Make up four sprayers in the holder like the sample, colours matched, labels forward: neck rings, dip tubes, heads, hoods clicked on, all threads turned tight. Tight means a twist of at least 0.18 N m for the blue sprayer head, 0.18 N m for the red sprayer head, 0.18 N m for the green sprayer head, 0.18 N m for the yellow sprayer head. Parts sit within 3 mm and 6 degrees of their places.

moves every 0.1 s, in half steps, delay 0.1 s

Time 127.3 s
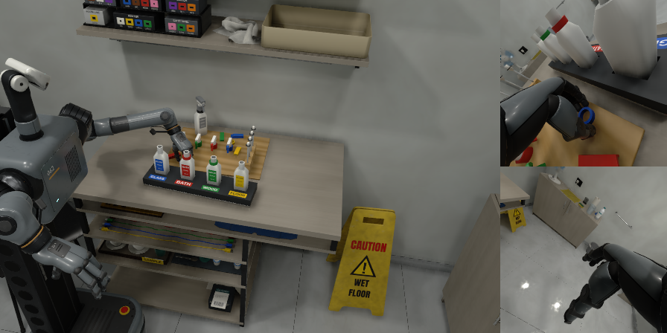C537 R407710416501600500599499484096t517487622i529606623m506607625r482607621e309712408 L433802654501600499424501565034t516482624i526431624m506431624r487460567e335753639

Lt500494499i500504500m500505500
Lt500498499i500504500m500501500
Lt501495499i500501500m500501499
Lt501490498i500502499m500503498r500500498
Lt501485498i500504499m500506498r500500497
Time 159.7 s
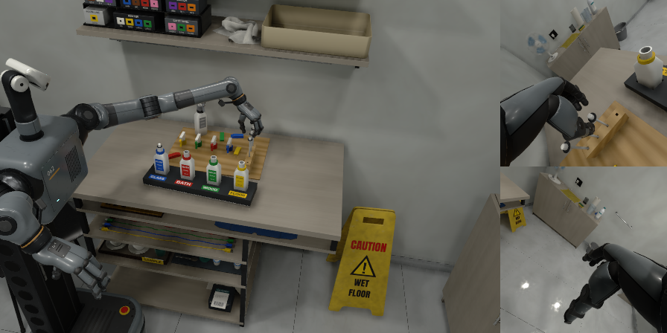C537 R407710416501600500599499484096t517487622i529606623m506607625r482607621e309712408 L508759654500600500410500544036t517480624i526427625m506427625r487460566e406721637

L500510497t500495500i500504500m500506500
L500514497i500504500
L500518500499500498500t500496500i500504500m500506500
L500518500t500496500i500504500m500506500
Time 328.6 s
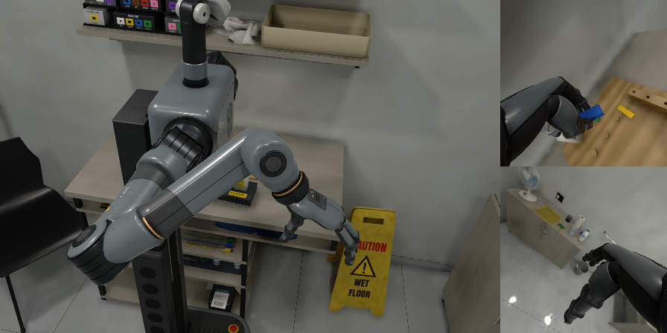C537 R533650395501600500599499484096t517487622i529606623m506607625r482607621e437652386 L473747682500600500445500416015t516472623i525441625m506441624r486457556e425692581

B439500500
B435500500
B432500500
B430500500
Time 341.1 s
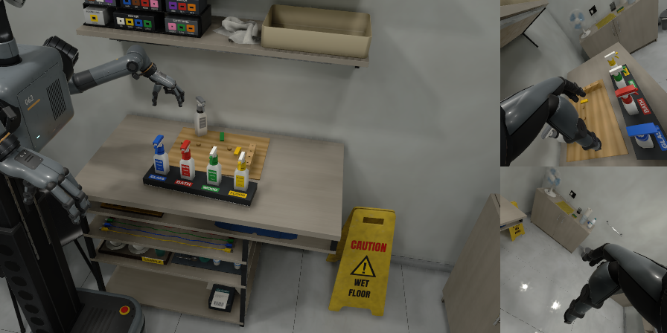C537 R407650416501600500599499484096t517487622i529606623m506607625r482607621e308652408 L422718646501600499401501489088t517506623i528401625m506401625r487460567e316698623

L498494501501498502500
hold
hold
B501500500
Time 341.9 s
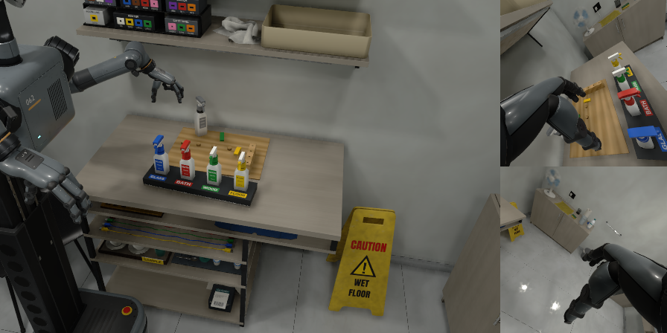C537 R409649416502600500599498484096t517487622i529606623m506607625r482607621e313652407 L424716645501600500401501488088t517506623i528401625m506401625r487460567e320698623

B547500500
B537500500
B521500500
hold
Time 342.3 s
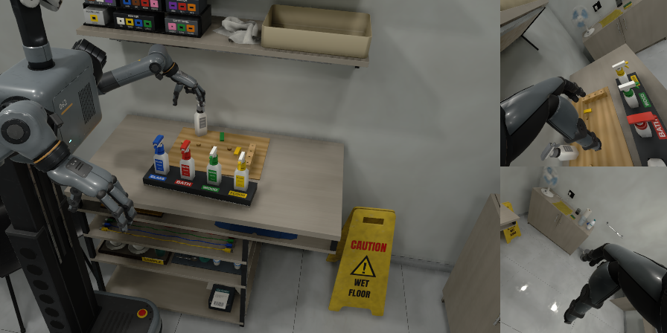C537 R433651412500600500599500484096t517487622i529606623m506607625r482607621e331652404 L447717642499600500401499488088t517505624i528401625m506401625r487460567e339698620

hold
hold
hold
hold
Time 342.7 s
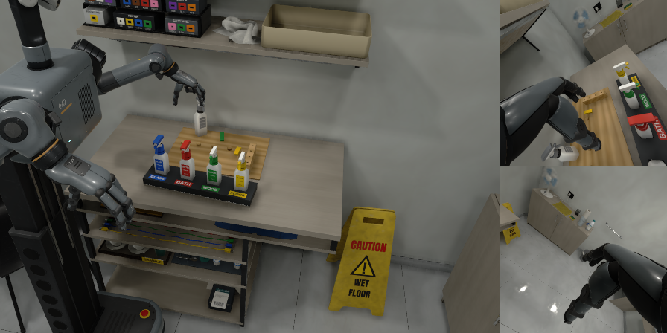C537 R429649413501600500599498484096t517487622i529606623m506607625r482607621e333652404 L444716642500600500401500488088t517505624i528401625m506401625r487460567e340698620

hold
hold
hold
hold
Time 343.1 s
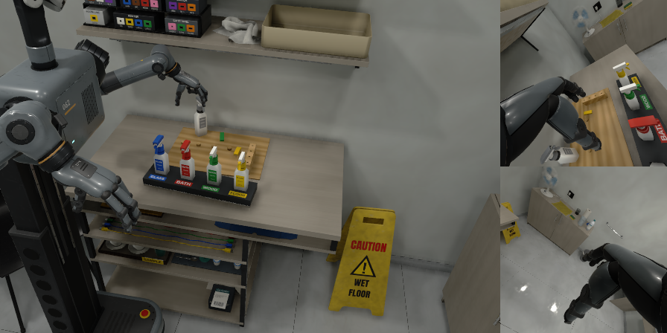C537 R433650412500600500599500484096t517487622i529606623m506607625r482607621e333652404 L447717642500600500401500488088t517505624i528401625m506401625r487460567e340698620

hold
R503504500 L503502500
R509512499e500508500 L506510498e500510500
R506520498e502518499 L504520499e500520500
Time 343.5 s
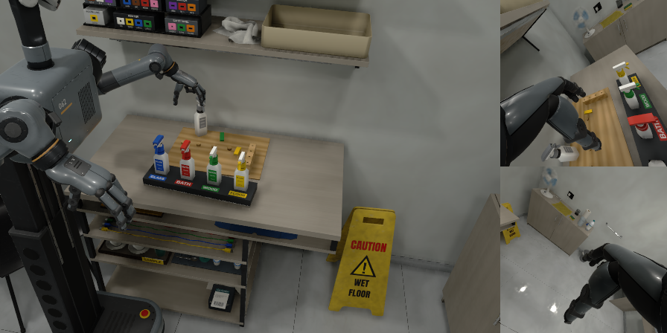C537 R431650412501600500599499484096t517487622i529606623m506607625r482607621e333653404 L446717642500600500401500488088t517505624i528401625m506401625r487460567e340698620

R500528500e502530499 L500528500e500530500
R496534501e500536500 L497536500e500536500
R496544501e498544501 L497546500e499542498
R498554501e497548502 L498554501e498544497
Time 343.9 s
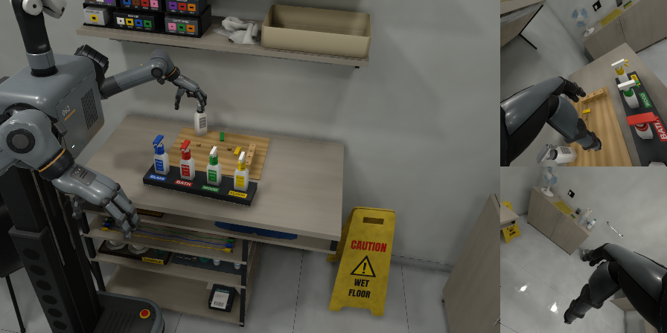C537 R431656412501600500599499484096t517487622i529606623m506607625r482607621e333658404 L446723642500600500401500488088t517505624i528401625m506401625r487460567e340704619

R503552500e497548502 L501552502e498544497
R502546499e500542500 L503544500e500542500
R502540499e500540500 L502540499e500542500
R498540501e500542500 L499540498e500542500
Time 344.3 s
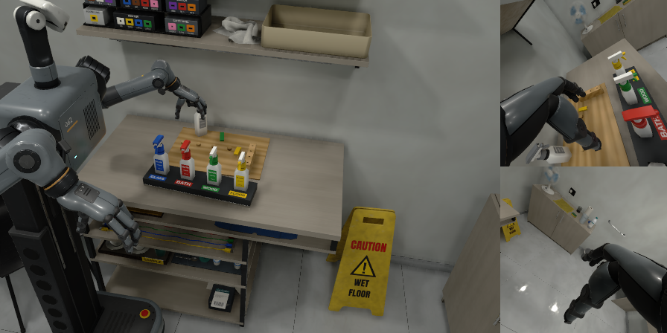C537 R431668412501600500599499484096t517487622i529606623m506607625r482607621e332670404 L446735642500600500401500488088t517505624i528401625m506401625r487460567e340715619

R498538501e502542499 L497538500e500542500
R499540498e500542500 L498540501e500542500
R502540499e500540500 L501540502e501542502
R500542500e500542500 L503542500e501542502
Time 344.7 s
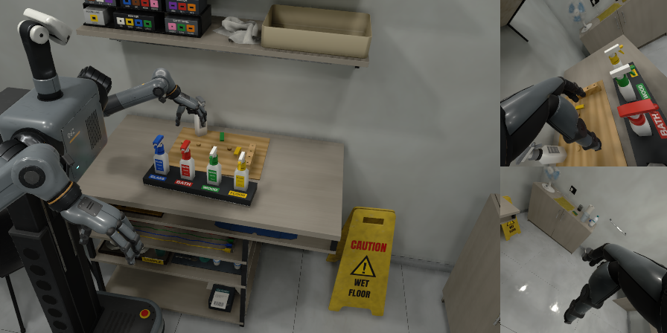C537 R431677412501600500599499484096t517487622i529606623m506607625r482607621e332679404 L446743642500600500401500488088t517505624i528401625m506401625r487460567e340724619

R500544500e500544500 L500544500e500542500
R500542500e500542500 L500542500e500542500
R500542500e500542500 L500542500e500542500
R500538500e500540500 L500538500e500542500
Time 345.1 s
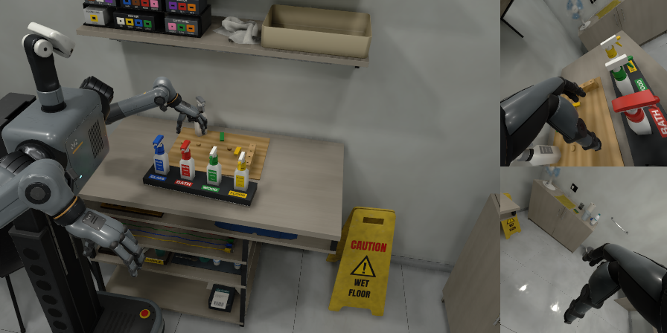C537 R431685412501600500599499484096t517487622i529606623m506607625r482607621e332686404 L446752642500600500401500488088t517505624i528401625m506401625r487460567e340731619

R500540500e500540500 L500540500e500542500
R500544500e500542500 L500542500e500542500
R498542501e500542500 L500542500e500542500
R500540500e500542500 L500542500e500542500
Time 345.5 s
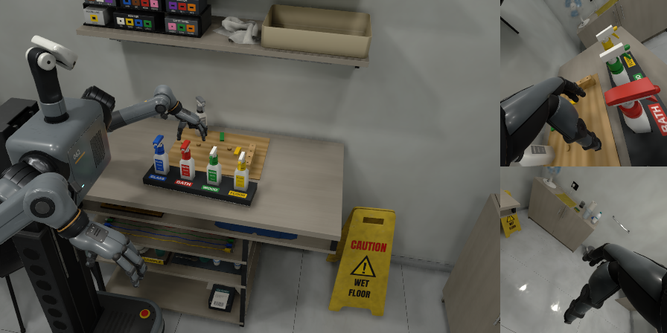C537 R431695412501600500599499484096t517487622i529606623m506607625r482607621e332698404 L446762642500600500401500488088t517505624i528401625m506401625r487460567e340742619

R500540500e502540499 L500540500e500542500
R500540500e502540499 L500540500e500540500
R500538500e500540500 L500538500e500540500
R500538500e502540499 L500538500e498540501
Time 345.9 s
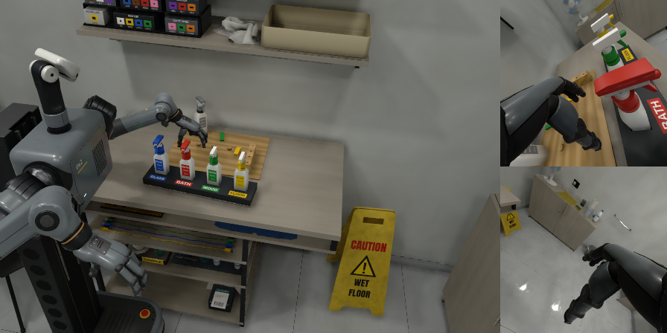C537 R431703412501600500599499484096t517487622i529606623m506607625r482607621e332706404 L446770642500600500401500488088t517505624i528401625m506401625r487460567e340751619

R500532500e503536498 L500532500e501540504
R500522500e503526498 L498522501e501532504
R500512500e502516499 L500510500
hold
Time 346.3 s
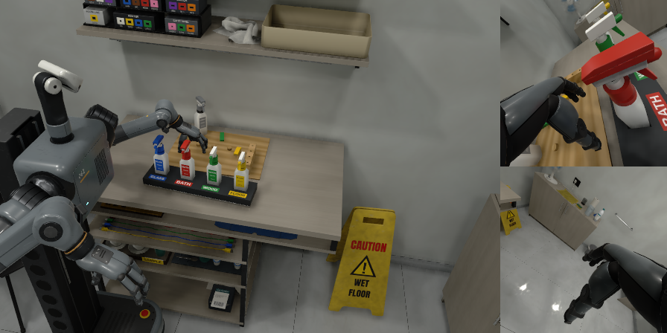C537 R431709412501600500599499484096t517487622i529606623m506607625r482607621e333712404 L446776642500600500401500488088t517505624i528401625m506401625r487460567e340757620

R500500500
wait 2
Lm500501500
Lt500502500i500498500m500514498
Lt500504499i500496499m500541484
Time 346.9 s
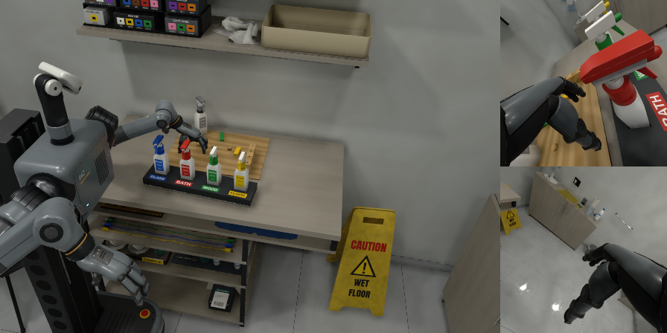C537 R431709412501600500599499484096t517487622i529606623m506607625r482607621e333712404 L446776642500600500401500488088t517505624i528401625m506401625r487460567e341758620

Lt500506498i500495499m500551462
Lt500506498i500496499m500537456
Lm500516471
hold
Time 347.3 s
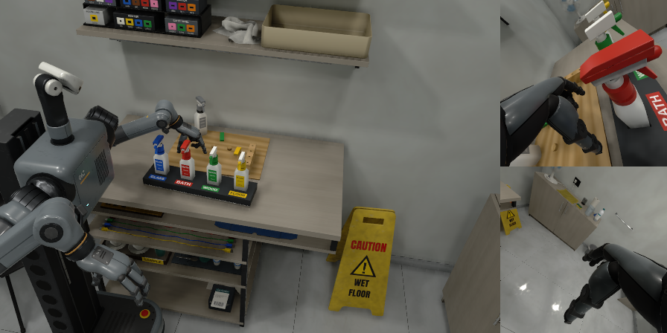C537 R431709412501600500599499484096t517487622i529606623m506607625r482607621e333712404 L446776642500600500401500488070t517511622i529396624m506453590r487460567e341758620

Lm500501494
hold
hold
hold
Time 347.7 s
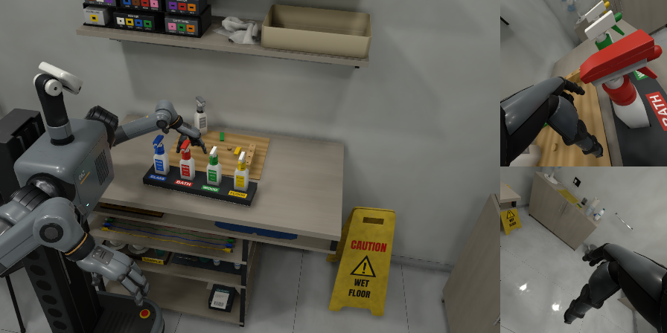C537 R431710412501600500599499484096t517487622i529606623m506607625r482607621e333712404 L446776642500600500401500488071t516513621i529395624m506456576r487460567e341758620

hold
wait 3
L501474504500496500500t501495502i500503501
L504446509500492500500t500490503i499507502
L513420518500484503500t500486503i499512503m500500498r500500499
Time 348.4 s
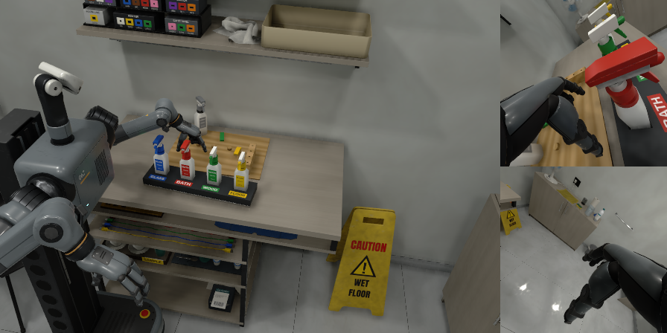C537 R431710412501600500599499484096t517487622i529606623m506607625r482607621e333712404 L446771643500600500401500485066t517509623i529398625m506456575r487460567e342757622

L519406526498476504500t500496501i500504501m500500499r500499500
L523402535499468506500t500493501i499507501m500500499r500500499
L524406537499464506500t500488501i499512501m500500497r500500497
L528412536500464503500t500485501i499515501r500500497
